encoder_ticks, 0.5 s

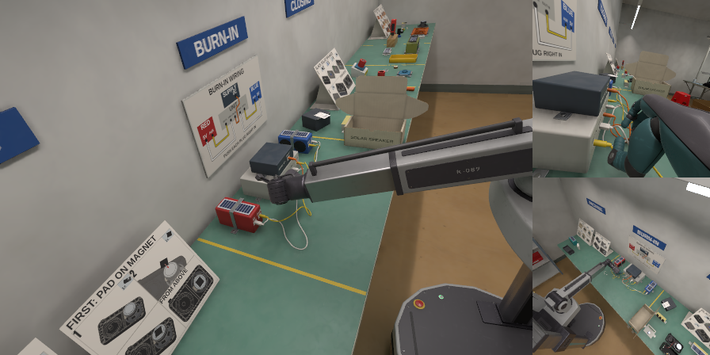R joints 1 74 211 -61 -81 139, 746 -199 89, 36 -45 -82, -46 -84 26, 3, tips 18 31 104, 18 64 105, 7 34 83, -9 31 77, -18 32 68. Torso joints 702. Base. Camera 494 674 785, 29 -76 -58, -96 -25 -15
2058,2894,211,1348,1122,3630,3,18,31,104,18,64,105,7,34,83,-9,31,77,-18,32,68,702,0,0,2048

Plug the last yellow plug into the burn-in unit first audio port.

2069,2904,185,1351,1127,3610,18,17,21,106,16,75,105,7,35,86,-8,32,78,-18,32,71,702,0,0,2048
